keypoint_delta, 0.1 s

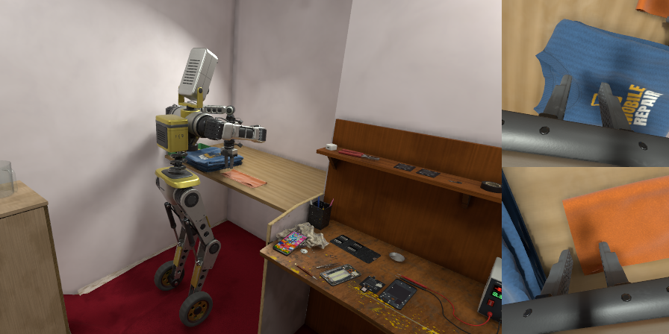R -105 619 1824, 3 100 -3, 74 -4 -67, 36. L -109 494 2025, 7 100 -2, -70 3 -72, 36. Base. Camera 1492, 2 32 95, 100 -6 0

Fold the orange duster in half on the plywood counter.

R496506503501501501500501500 L500500500 B500500500
